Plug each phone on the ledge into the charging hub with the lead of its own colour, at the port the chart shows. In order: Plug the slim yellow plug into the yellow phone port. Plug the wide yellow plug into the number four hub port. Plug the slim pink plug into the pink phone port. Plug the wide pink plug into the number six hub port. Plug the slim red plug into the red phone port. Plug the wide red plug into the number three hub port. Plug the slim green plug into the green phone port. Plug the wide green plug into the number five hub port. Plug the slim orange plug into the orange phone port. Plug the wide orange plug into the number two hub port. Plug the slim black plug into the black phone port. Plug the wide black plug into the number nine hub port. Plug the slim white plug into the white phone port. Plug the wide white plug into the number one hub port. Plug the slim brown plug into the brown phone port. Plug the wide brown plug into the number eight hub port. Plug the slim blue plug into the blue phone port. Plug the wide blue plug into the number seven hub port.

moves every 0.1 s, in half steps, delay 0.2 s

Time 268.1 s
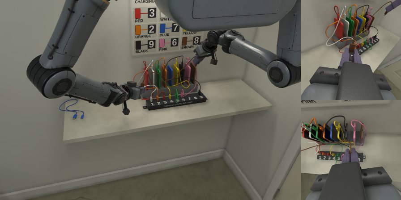C533 R561629538477583551591500542006e610586428 L493646497547529584587500451015e438575386

R490508581493520496500 L568472533530500482500
R494506554494514497500 L555478523524500486500
R494504530497506497500 L536486517515500492500
R496504510499502499500 L516494506507500495500
L504498501
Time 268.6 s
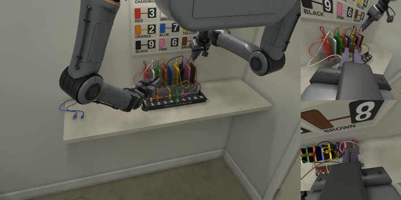C533 R560631557486587548596500528006e605586448 L509640505549501587587500451015e452583393

R499500499
hold
hold
hold
R503506500
R506512503
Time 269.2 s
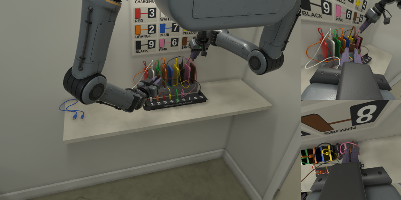C533 R559631557487587548596500527006e605586448 L510640505549500587587500451015e453583394

R509520505
R510524507
R507520510
R502512513
R498504514
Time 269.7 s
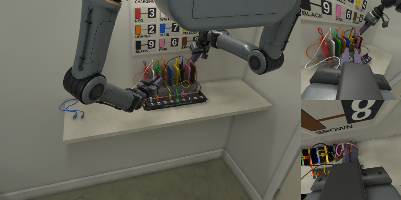C533 R561636559487587548596500527006e605586449 L510640505549500587587500451015e453583394

R498502511
R499502504
R500504500
R500506500
R500508500
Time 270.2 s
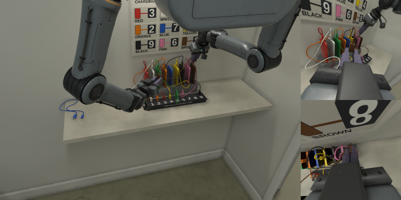C533 R561637561487587548596500527006e604586451 L510640505549500587587500451015e453583394

R500508500
R500508500
R500512500
R500512500
R500512497
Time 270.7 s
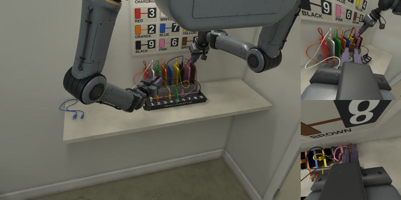C533 R561638561486586548596500527006e604586451 L510640505549500587587500451015e453583394

hold
R500510497499502501500
hold
hold
R500512497
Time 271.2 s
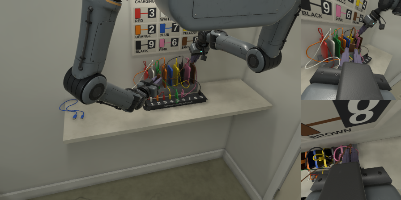C533 R561639561486586549596500527006e604586451 L510640506549500587587500451015e453583394

R501516496
R501518496
R501516496
R501514496499500499500
R501512496
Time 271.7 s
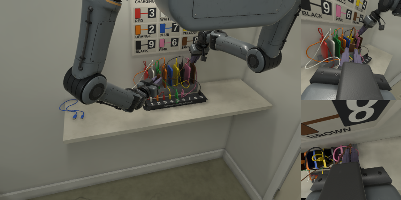C533 R561640561486586549596501527006e604586451 L510640506549500587587500451015e453583394

R501508496
R500504497
R501502499
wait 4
R500502497499500499515
hold
hold
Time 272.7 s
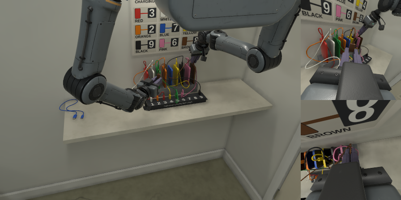C533 R561640561486586549596500527006e604586451 L510640505549500587587500451015e453583393

R500502500
hold
hold
R501492496
R504476487
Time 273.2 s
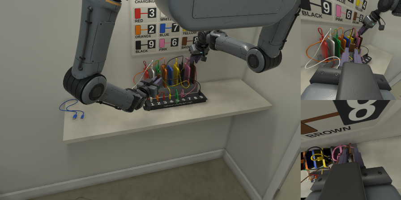C533 R561640561487587548596500527021e604586451 L510640505549500587587500451015e453583393

R507464469501496501500
R515460446503490503500
R521466424507484504500 L501500499
R525476409510480504500
R510482401509474503500
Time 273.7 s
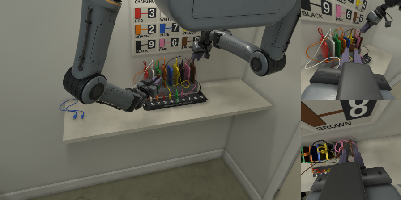C533 R564632552483585549595501532021e607587438 L510640505549500587587500451015e453583394

R482482402507468501500
R450484413504468501500
R421490429500468500500
R404492441497468497500
R400492446496470496500
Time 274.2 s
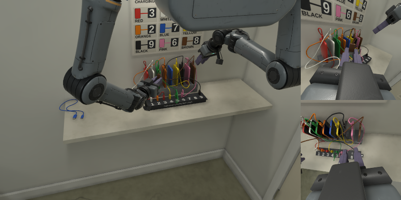C533 R559627526469582548583499555021e610585418 L510640505549500587587500451015e453583393

R402492447496470496500
R400492448496470496500
R400492448494470497500
R402492447496470499500
R409502457497474497500
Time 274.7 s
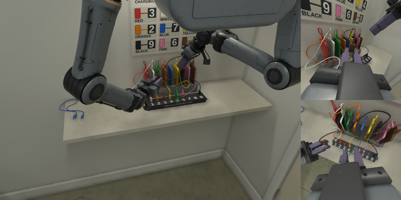C533 R531624512460585535564499577021e606586422 L510640505549500587587500451015e453583393

R424520473497482497500
R444534489499488499500
R466538501
R482532508
R488524508
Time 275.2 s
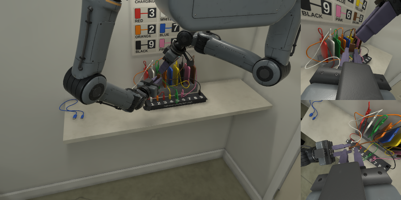C533 R511629504457587525549499587021e602587432 L510640505549500587587500451015e453583393

R493516505
R497508503
hold
hold
R500498500500500500479
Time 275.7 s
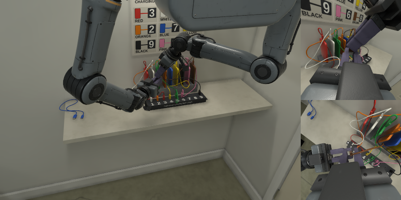C533 R509634505456586525549500587021e602588434 L510640505549500587587500451015e453583393

hold
hold
hold
hold
hold
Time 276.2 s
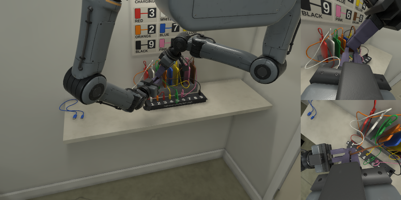C533 R508634505456586525549500587007e601588434 L510639505549500587587500451015e453583393

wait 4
L499500499500500500514
L499500499500500500511
hold
hold
L500500500
hold
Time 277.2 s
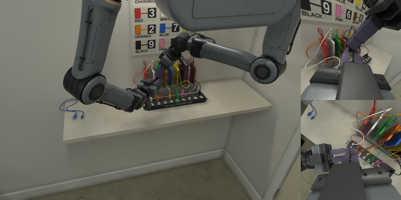C533 R509634505456586525549500587007e601588434 L510640505549500587587500451026e453583393

L497500492500500500494
L486500474
R508502500500502500500 L465506462494498500500
R524502503501508501500 L439516460483496503500
R547504511500514503500 L427522467473494508500
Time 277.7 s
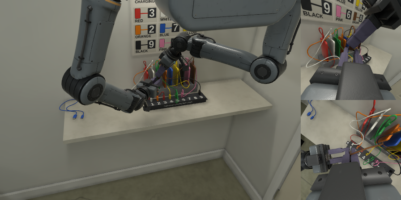C533 R509634505456586525549500587007e602587434 L507640502549501587587500451020e450581389

R573506516502522504500 L424526482468492508500
R591506519503528503500 L425530493465490508500
R598506520506528503500 L428530496465490508500
R597506522504528504500 L423528497465490508500
R599506523504530504500 L423530494464490510500
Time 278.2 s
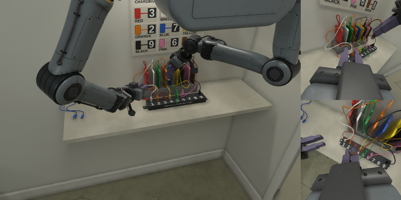C533 R527635509460585534564500576007e615585427 L487647496541529587591493459020e438574382

R599508523503530503500 L425528496464490510500
R599512523503530503500 L425528493465490508500e459474514
R589526525503532503500 L425528493465490508500
R575548531500534500500 L425530490464490510500
R551568534496532499500 L425528490464490510500
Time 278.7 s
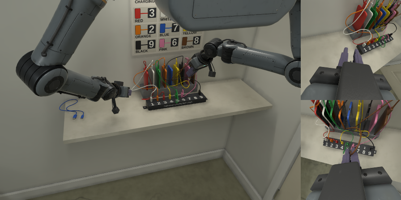C533 R554638515468582547583500555007e626581417 L466655494530559575595489471020e427567384

R520582535493526496500 L423526492464490510500
R501584531493522496500 L423526492464492510500
R492574526493518496500 L423526492462492508500
R495556517494514497500 L426526489463490507500
R496534513496508499500 L427526490465490508500
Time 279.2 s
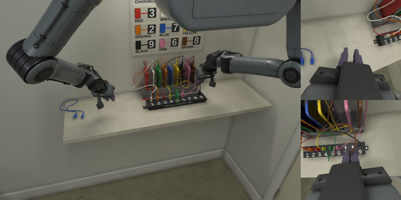C533 R562658524483585549595501532007e617585425 L445662491517584552598490484020e421564393

R499518504 L427526487464490510500
L426524489462490508500
L426522489462492508500
L429522488464492510500
L440518491471492508500
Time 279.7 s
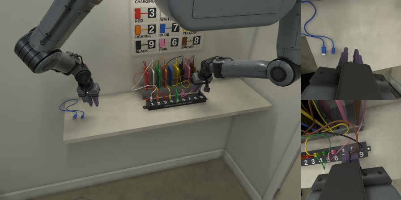C533 R562665526486587548596500527007e614586427 L422670488505598518600495497020e422564410

L457512493478494506500
L473508494486496503500
hold
L499502499497500500500
L500500500
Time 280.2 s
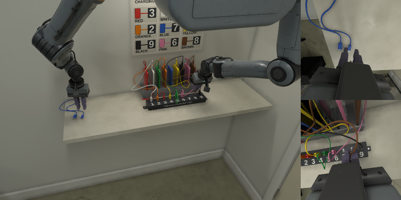C533 R562665526486587548596500528007e614586427 L412673486500600501600499503020e425563423

hold
hold
hold
hold
R500510503 L501508493
R500518503500502500500 L499516483
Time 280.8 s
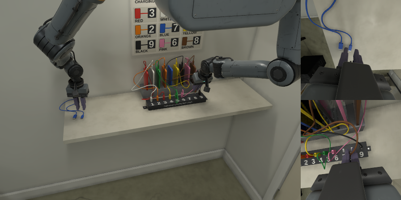C533 R562665526486587548596500528007e614586427 L412673486500600500600500502020e425563424

R500522506 L499528472501502501500
R496522510 L499538466
R496514513500500497500 L500540473
R496504513 L501532490
R497502509500500500500 L500524497
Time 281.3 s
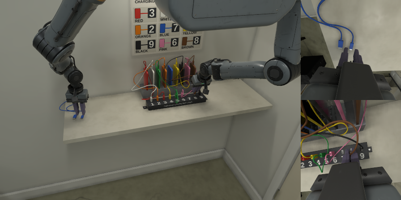C533 R561670528487587548596500527007e611586431 L412681479500600500600500501020e426565421

R500506503 L500518500500500500480
R500506500 L500510500
R500504500
R500506500 L500500500
R500508500
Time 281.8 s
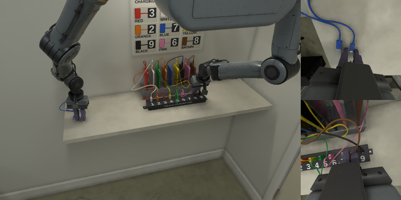C533 R561671530487587548596500527007e610587432 L412685479500600501600500501012e429567423

R500510500
R500512500
hold
hold
R501512499
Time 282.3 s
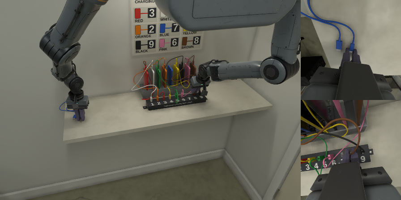C533 R561672530487587548596500527007e610587432 L412685479500600501600500501011e429567423

R501516499
R503518497
R501516496
R501514496
hold
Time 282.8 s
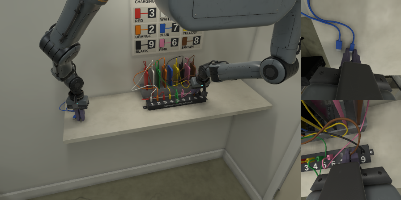C533 R561673530487586549596500527007e610587432 L412685479500600501600500501011e429567423

R501508499 L500500500
R501504499
hold
hold
R501504499499500499514
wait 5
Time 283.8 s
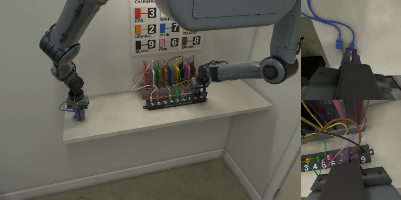C533 R561674530487587548596499527021e610587433 L412685479500600501600500501011e429567423

L500498500
L500484500
L501466501
L510446504507502498500
R499496499 L523434508518506495500
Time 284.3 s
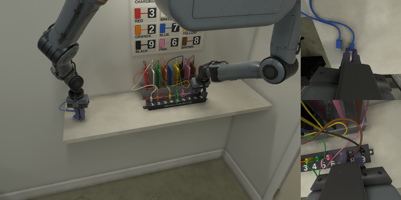C533 R561674530487587548596499527021e610587433 L412681479500600501600500502011e426566420

R501484490 L533446509525508493500e462476424
R506468481 L541464511531508490500
R509446476501496501500 L549476515534508490500
R509426470506490503500 L546480515535510492500
R509410470509484503500 L546480515535510492500
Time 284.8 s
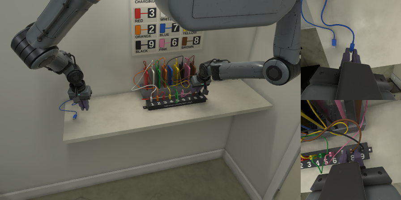C533 R562664525485586548596500529021e613586427 L423668483507596527600494493011e418561401

R506402470509480503500 L544478514534508490500
R490402469507476504500 L544476514534508490500
R470408467507474504500 L544476514535510492500
R439432465504476501500 L544478514535510492500
R411458466501478499500 L544476514535508492500
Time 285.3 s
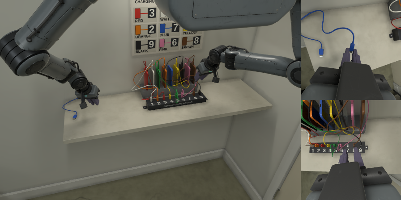C533 R560640517474582551589500546021e626581416 L434662486517584552598490483011e418559389

R396472471499478499500 L542474514535508492500
R394480470499480499500 L544474514534510490500
R396486471499480499500 L546476512534510490500
R396486471497480497500 L546476510534508490500
R394484470496480499500 L546474510535508492500
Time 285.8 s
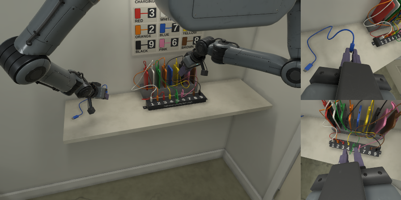C533 R534632509466583544578499563021e619584423 L446655490529561574595489471011e422562382

R394484470496482499500 L544474511534508493500
R396484468497480497500 L543474510532508492500
R396484471497480497500 L544472508534510490500
R397484470497480497500 L546474507535510492500
R397484470499480499500 L544474508534508493500
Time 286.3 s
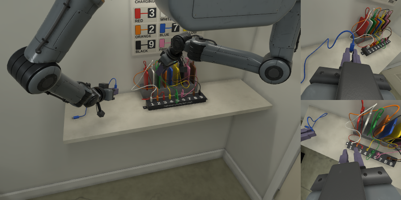C533 R504628500461585535565499576021e604587436 L459648492540532586591493460011e429567380

R397484470499482499500 L544474508532508492500
R400488473496482499500 L540476507529508492500
R413506482496484499500 L531480505522508494500
R432524494499490499500 L521486503515504495500
R456534503 L510494501508502497500
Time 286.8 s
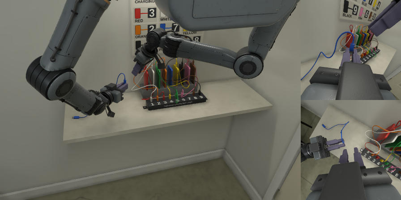C533 R475627493457587525550500587021e583586442 L470641494548503588588500452011e436573384

R476534508
R488530508
R492522506e495498509
R496512504e499498510
hold
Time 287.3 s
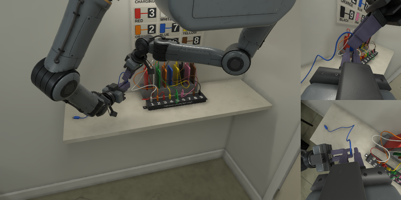C533 R470634495457587525549500587021e576584445 L471640494549500587587500451011e437574385

hold
R500500500500500500479
R500500500
hold
hold
hold
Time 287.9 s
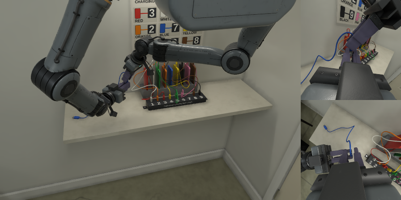C533 R469635495457587525549500587013e576584445 L471640494549500587587500451011e437574385

hold
hold
hold
L500500500500500500514
L500500500500500500511
hold
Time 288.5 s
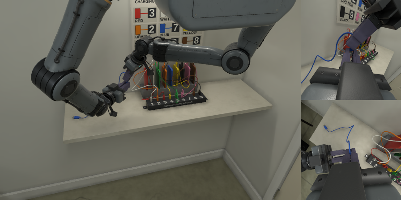C533 R469635495457587525549500587006e576584445 L471640494549500587587500451011e437574385

hold
hold
hold
L495500490
L485500475
L470506464495502506500
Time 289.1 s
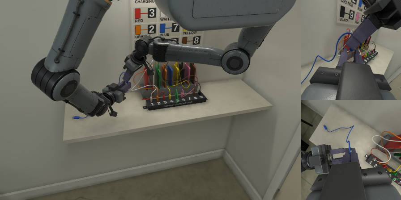C533 R470635495457587525549500587006e576584445 L471640494549500587587500451022e437574384

L456516462486504515500
L447522472478508521500
L450526489475510524500
L455528502474508525500
L458528502474508525500
